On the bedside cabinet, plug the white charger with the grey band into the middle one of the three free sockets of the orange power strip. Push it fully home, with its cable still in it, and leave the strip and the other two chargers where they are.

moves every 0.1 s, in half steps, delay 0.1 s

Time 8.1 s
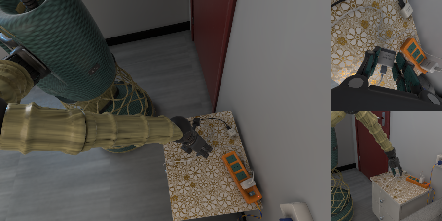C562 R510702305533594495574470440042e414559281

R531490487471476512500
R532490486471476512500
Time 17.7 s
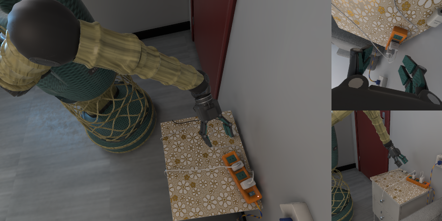C562 R525683311530562427592501539079e439554321

hold
hold
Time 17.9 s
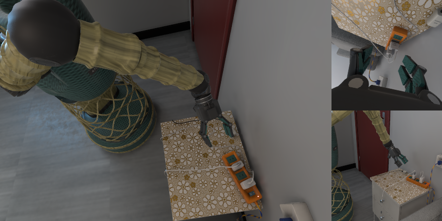C562 R525683311530562427592501538079e439554321

hold
hold
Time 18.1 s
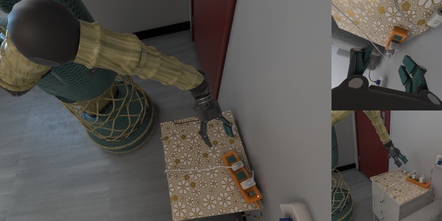C562 R525683311530562427592501538079e439554321

done
